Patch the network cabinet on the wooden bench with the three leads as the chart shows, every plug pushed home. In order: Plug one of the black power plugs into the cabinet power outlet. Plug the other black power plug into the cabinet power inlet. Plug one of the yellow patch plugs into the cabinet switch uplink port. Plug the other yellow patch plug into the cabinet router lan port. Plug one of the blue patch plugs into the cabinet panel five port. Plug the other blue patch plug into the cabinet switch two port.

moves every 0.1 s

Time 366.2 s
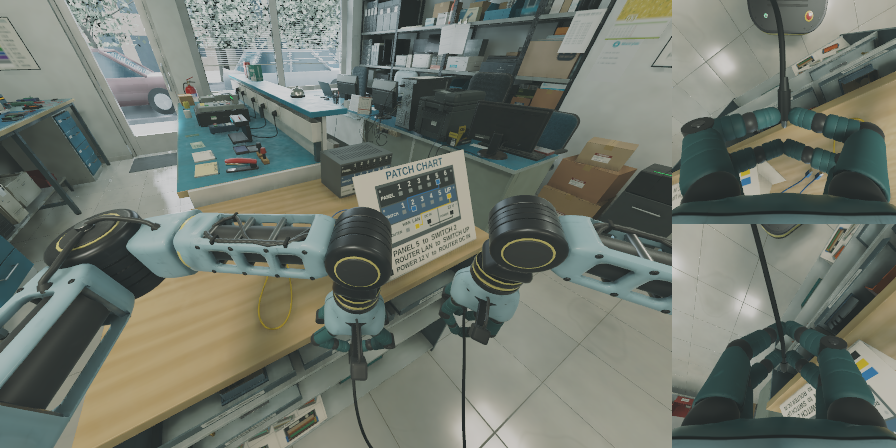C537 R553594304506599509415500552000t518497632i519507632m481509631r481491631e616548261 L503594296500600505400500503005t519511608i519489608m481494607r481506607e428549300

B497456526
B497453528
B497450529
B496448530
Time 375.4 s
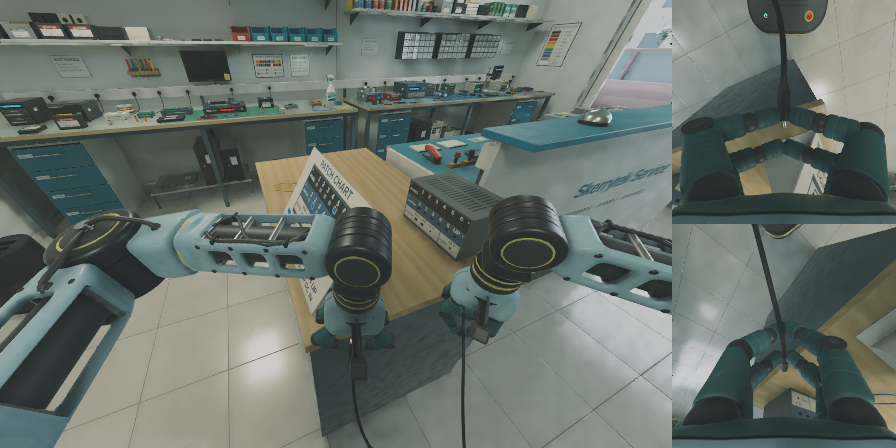C537 R553594304506599509415500552000t518497632i519507632m481509631r481491631e616548261 L503594296500600505400500503005t519511608i519489608m481494607r481506607e428549300

B502490509
B503490509
B503490509
B503489509
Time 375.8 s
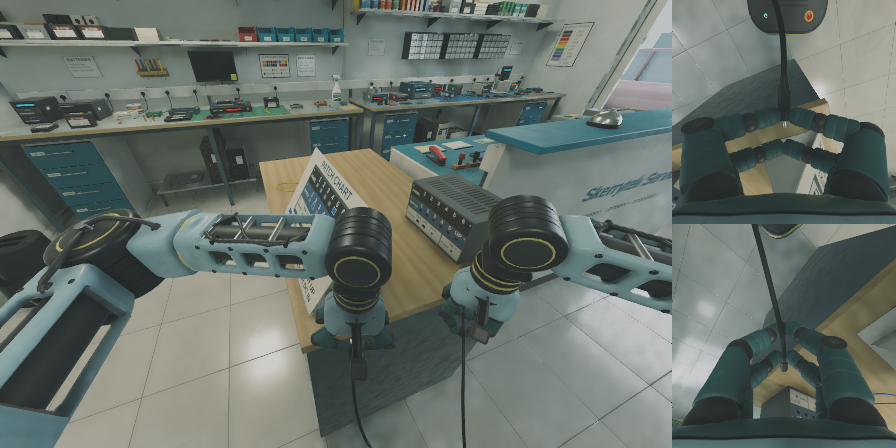C537 R553594304506599509415500552000t518497632i519507632m481509631r481491631e616548261 L503594296500600505400500503005t519511608i519489608m481494607r481506607e428549300

B502489509
B502489509
B502489509
B503489509
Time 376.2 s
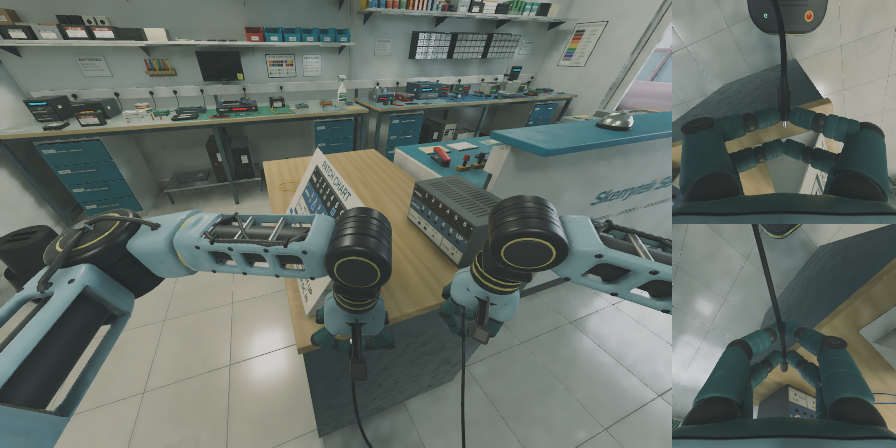C537 R553594304506599509415500552000t518497632i519507632m481509631r481491631e616548261 L503594296500600505400500503005t519511608i519489608m481494607r481506607e428549300

B503490508
B502490508
B502490508
B502491508
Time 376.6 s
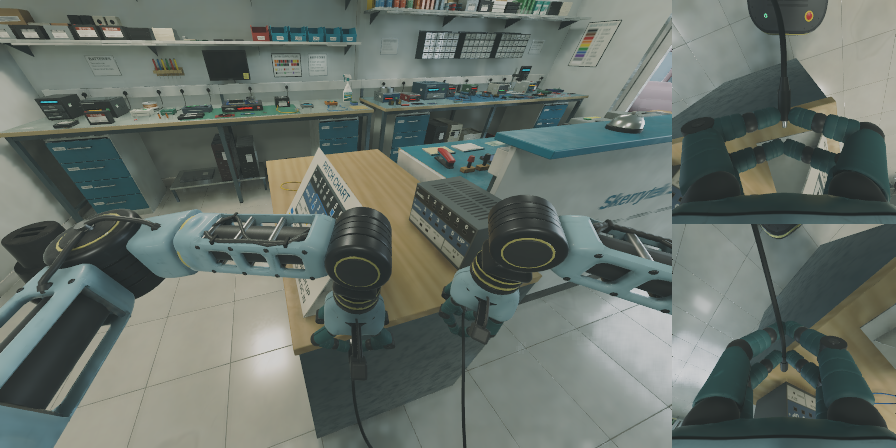C537 R553594304506599509415500552000t518497632i519507632m481509631r481491631e616548261 L503594296500600505400500503005t519511608i519489608m481494607r481506607e428549300

B502492507
B502492507
B502492506
B501493506
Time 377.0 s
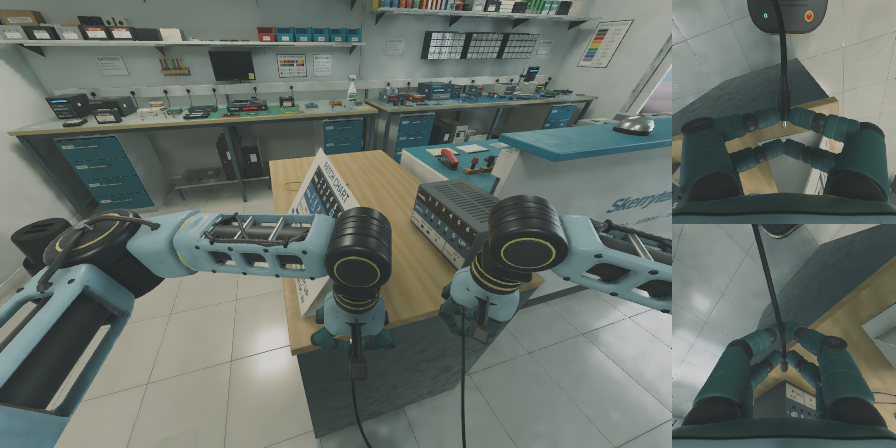C537 R553594304506599509415500552000t518497632i519507632m481509631r481491631e616548261 L503594296500600505400500503005t519511608i519489608m481494607r481506607e428549300

B501495505
B501495504
B501496503
B501497503
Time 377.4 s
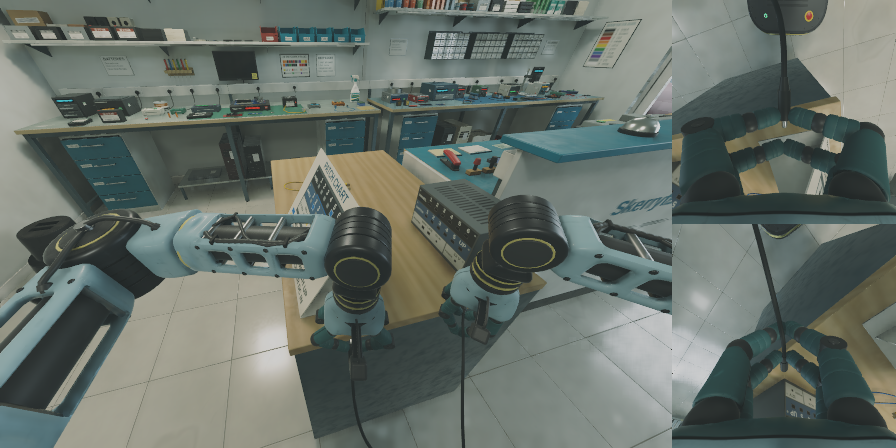C537 R553594304506599509415500552000t518497632i519507632m481509631r481491631e616548261 L503594296500600505400500503005t519511608i519489608m481494607r481506607e428549300

B501498502
hold
hold
B500499501
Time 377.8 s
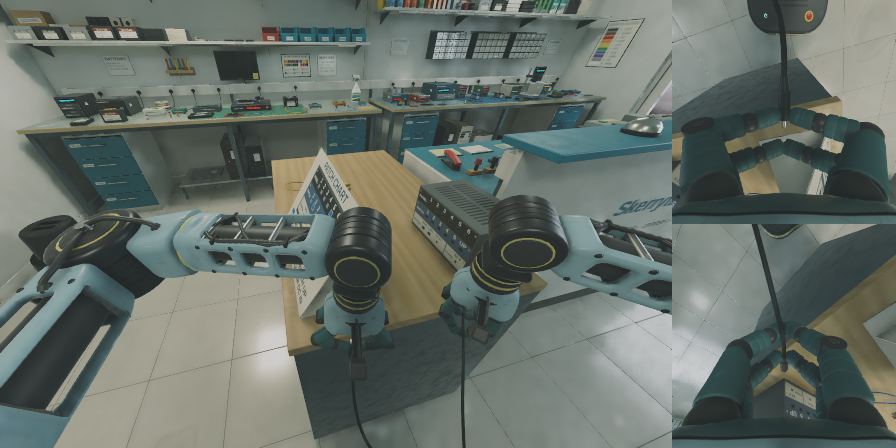C537 R553594304506599509415500552000t518497632i519507632m481509631r481491631e616548261 L503594296500600505400500503005t519511608i519489608m481494607r481506607e427549300

B500498502
B500497502
B501497503
B501496504
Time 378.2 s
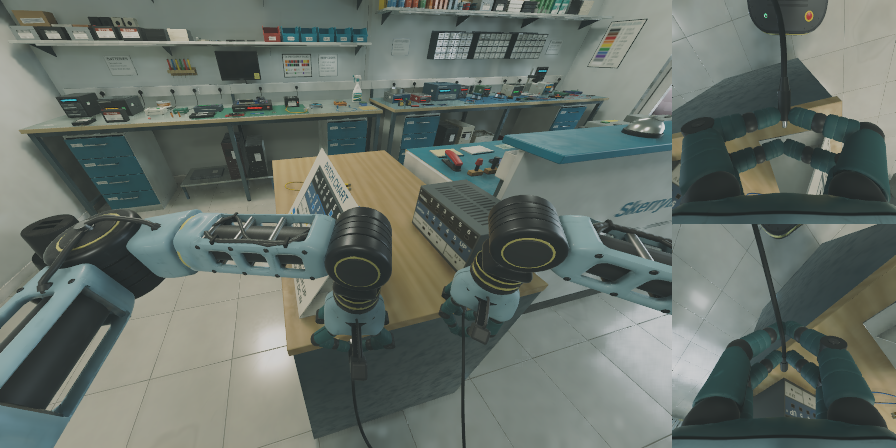C537 R553594304506599509415500552000t518497632i519507632m481509631r481491631e616548261 L503594296500600505400500503005t519511608i519489608m481494607r481506607e428549300

B501495504
B501494505
B502493506
B502492506
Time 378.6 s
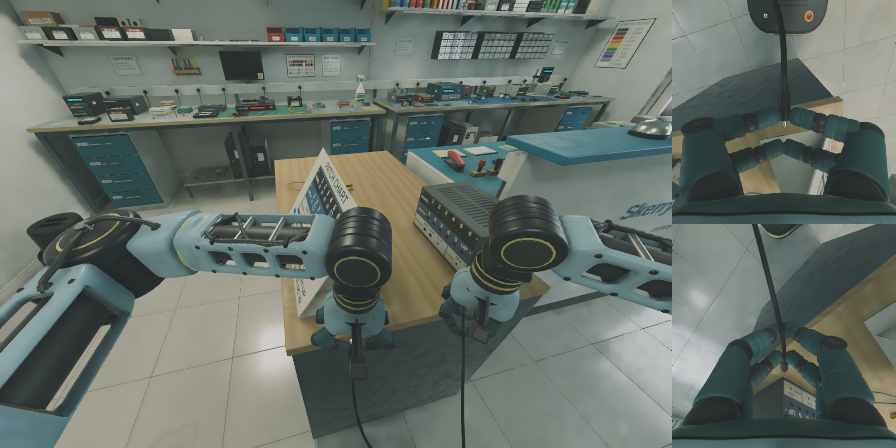C537 R553594304506599509415500552000t518497632i519507632m481509631r481491631e616548261 L503594296500600505400500503005t519511608i519489608m481494607r481506607e428549300

B502491507
B502491508
B502491508
B502490508
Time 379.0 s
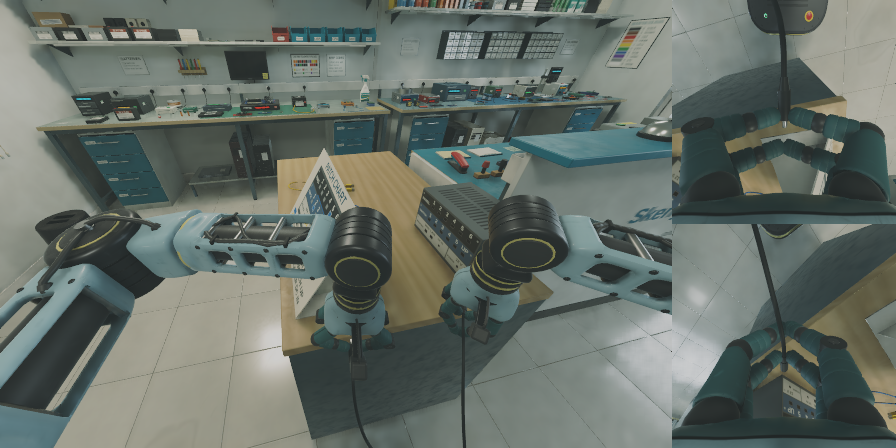C537 R553594304506599509415500552000t518497632i519507632m481509631r481491631e616548261 L503594296500600505400500503005t519511608i519489608m481494607r481506607e427549300

B502490508
B503489509
B503489509
B503489509
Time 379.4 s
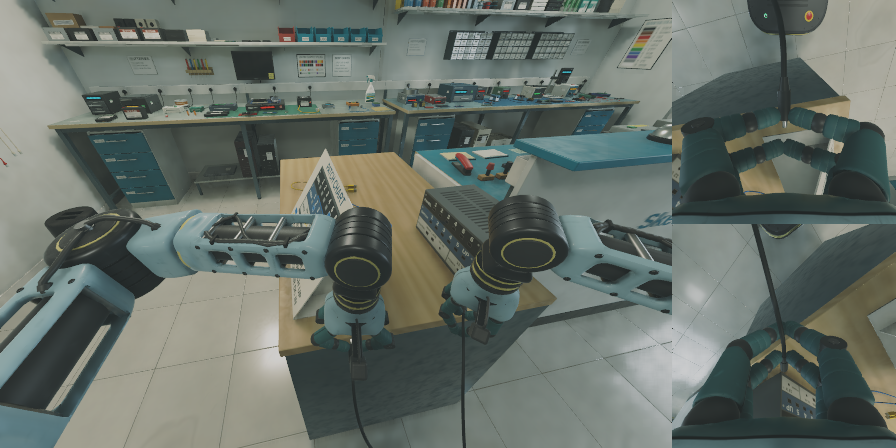C537 R553594304506599509415500552000t518497632i519507632m481509631r481491631e616548261 L503594296500600505400500503005t519511608i519489608m481494607r481506607e428549300

B502490509
B502489509
B502489509
B503489509
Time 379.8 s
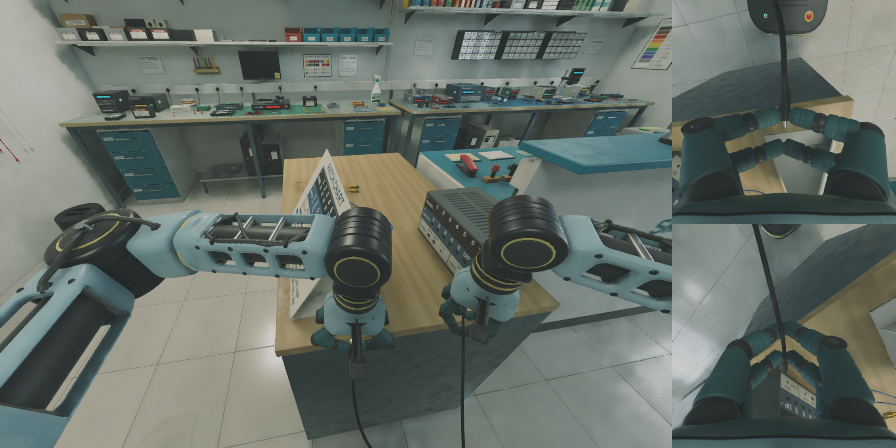C537 R553594304506599509415500552000t518497632i519507632m481509631r481491631e616548261 L503594296500600505400500503005t519511608i519489608m481494607r481506607e428549300

B503490509
B502491508
B502491507
B502491507
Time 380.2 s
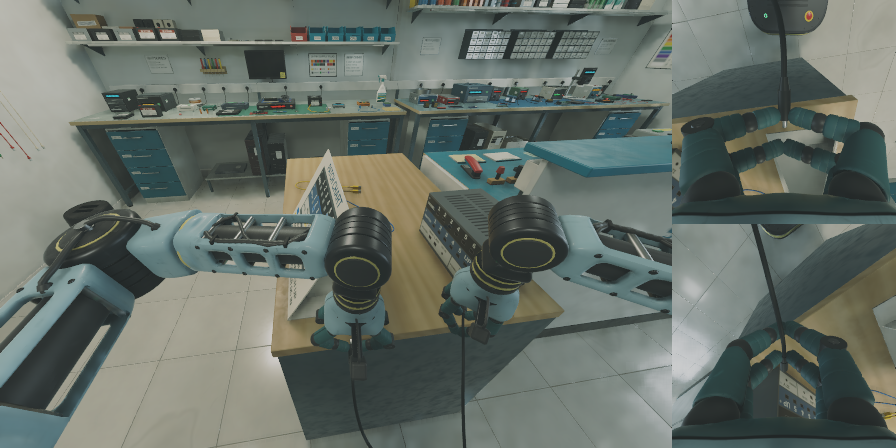C537 R553594304506599509415500552000t518497632i519507632m481509631r481491631e616548261 L503594296500600505400500503005t519511608i519489608m481494607r481506607e428549300

B502492507
B501493506
B501494505
B501494505
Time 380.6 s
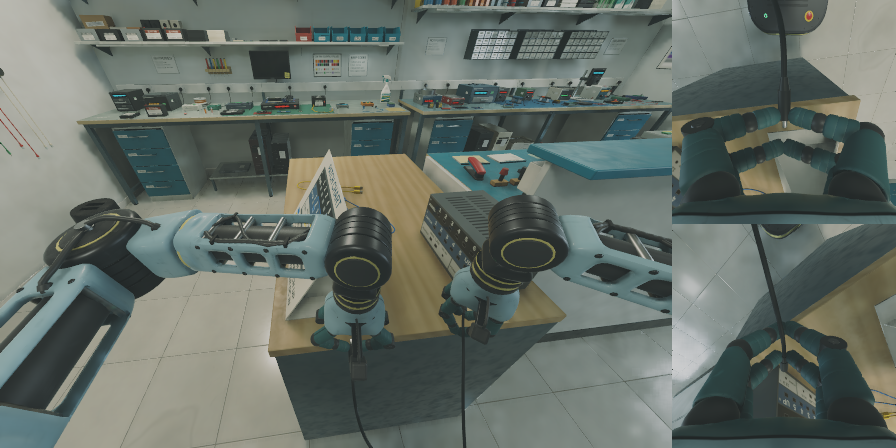C537 R553594304506599509415500552000t518497632i519507632m481509631r481491631e615548261 L503594296500600505400500503005t519511608i519489608m481494607r481506607e427549300

B501495504
B501496504
B501497503
hold
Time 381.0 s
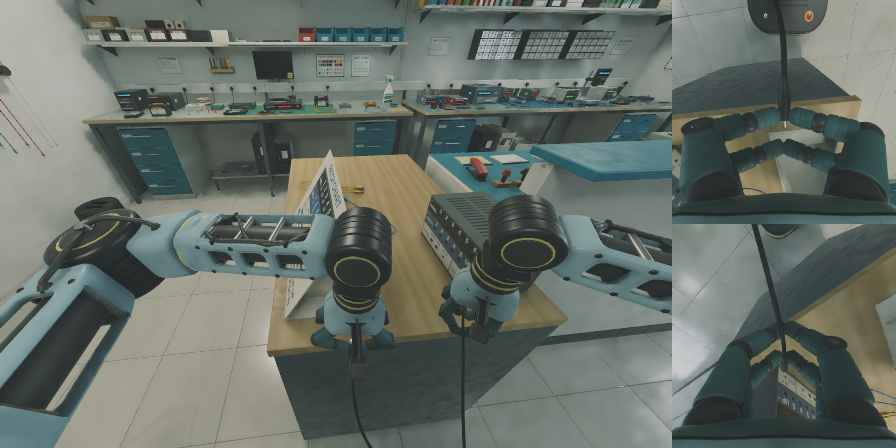C537 R553594304506599509415500552000t518497632i519507632m481509631r481491631e616548261 L503594296500600505400500503005t519511608i519489608m481494607r481506607e427549300

hold
B500499500
B501498501
B501497503
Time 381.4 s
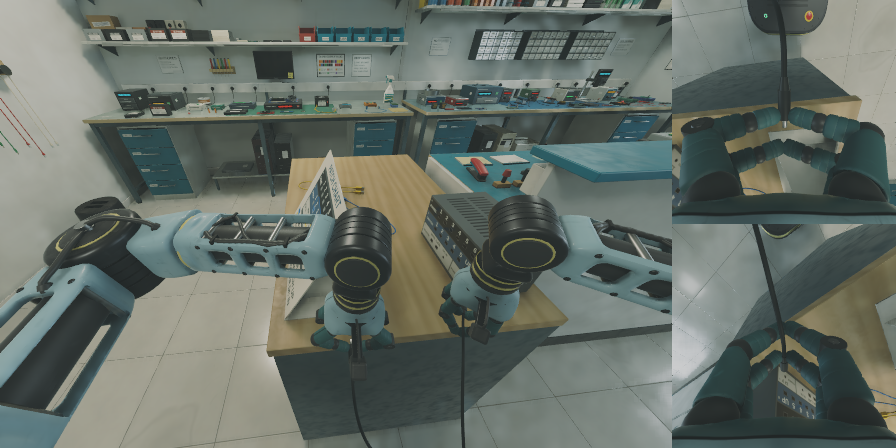C537 R553594304506599509415500552000t518497632i519507632m481509631r481491631e616548261 L503594296500600505400500503005t519511608i519489608m481494607r481506607e428549300

B501496504
B501494505
B502492506
B502491507
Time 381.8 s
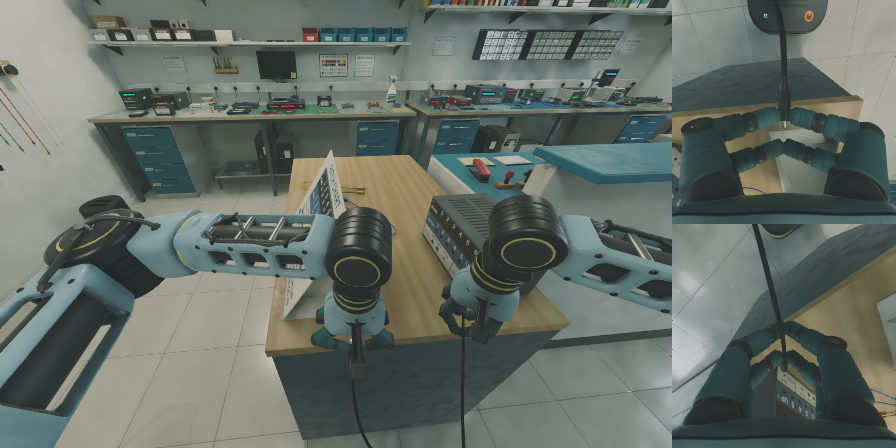C537 R553594304506599509415500552000t518497632i519507632m481509631r481491631e616548261 L503594296500600505400500503005t519511608i519489608m481494607r481506607e428549300

B502491508
B502490508
B502490509
B502490509
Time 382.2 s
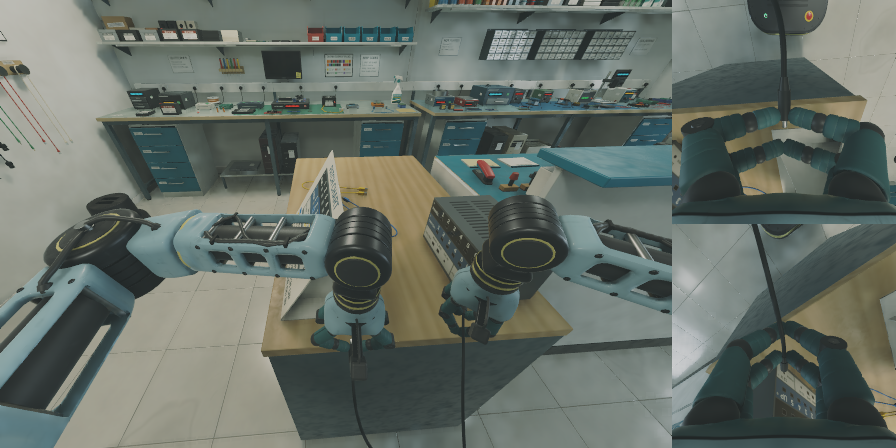C537 R553594304506599509415500552000t518497632i519507632m481509631r481491631e616548261 L503594296500600505400500503005t519511608i519489608m481494607r481506607e428549300

B503490509
B503490508
B502491508
B502491507
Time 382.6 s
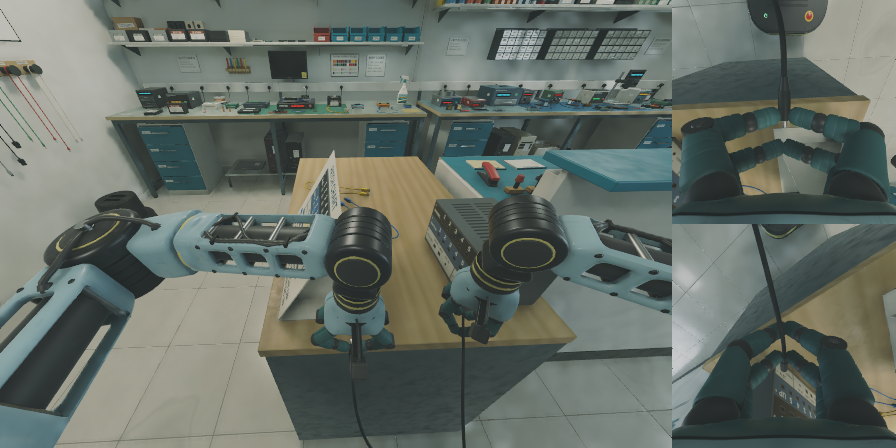C537 R553594304506599509415500552000t518497632i519507632m481509631r481491631e615548261 L503594296500600505400500503005t519511608i519489608m481494607r481506607e427549300

B502492506
B501494505
B501495504
B501496503
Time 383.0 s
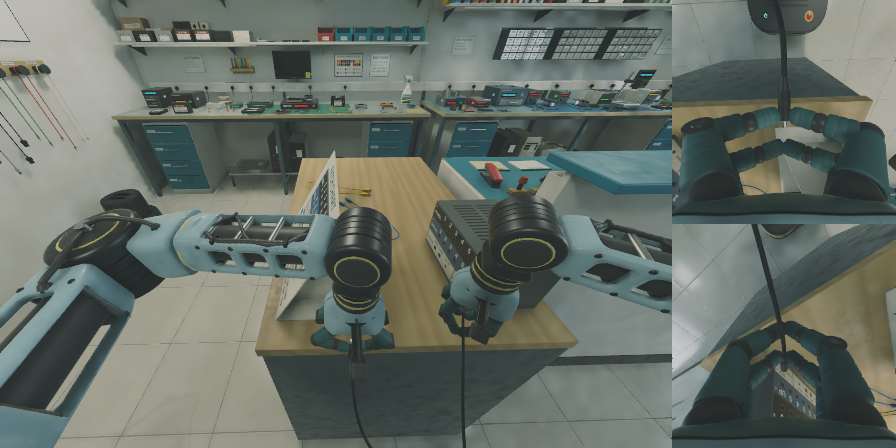C537 R553594304506599509415500552000t518497632i519507632m481509631r481491631e615548261 L503594296500600505400500503005t519511608i519489608m481494607r481506607e427549300

hold
hold
hold
hold
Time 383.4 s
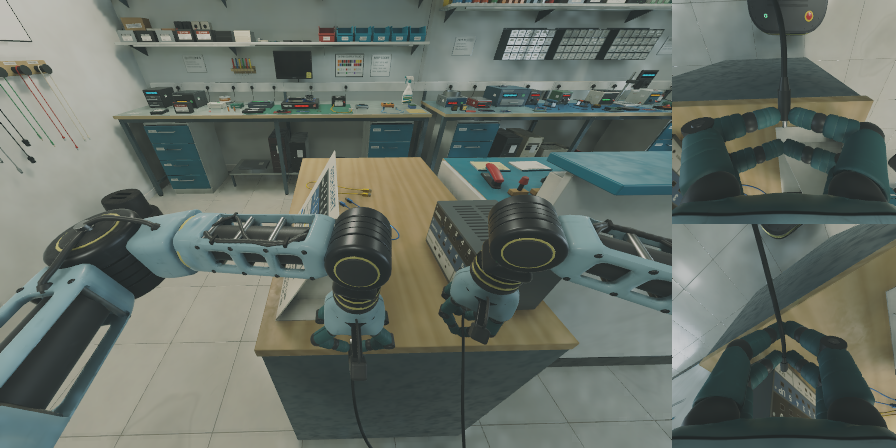C537 R553594304506599509415500552000t518497632i519507632m481509631r481491631e616548261 L503594296500600505400500503005t519511608i519489608m481494607r481506607e427549300

hold
hold
R499501502501503500500
R498504505501506499500
R498508512502511498500
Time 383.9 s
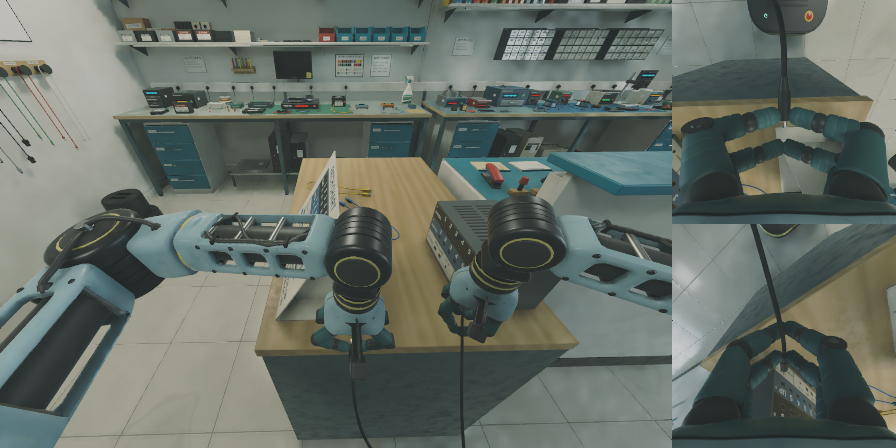C537 R553594305506599510416500554000t518497632i519507632m481509631r481491631e615548262 L503594296500600505400500503005t519511608i519489608m481494607r481506607e428549300

R497512517503516497500
R497515522504520497500
R497517523505523496500
R497518524505524496500
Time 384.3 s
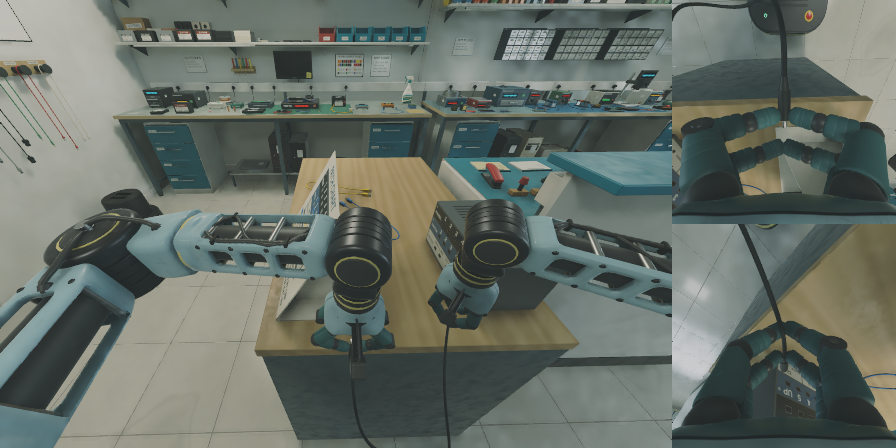C537 R553599312512599511429501570000t518497632i519507632m481509631r481491631e612549267 L503594296500600505400500503005t519511608i519489608m481494607r481506607e428549300

R497518524505524495500
R497518525504524495500
R497517525504524495500
R497518526503524495500
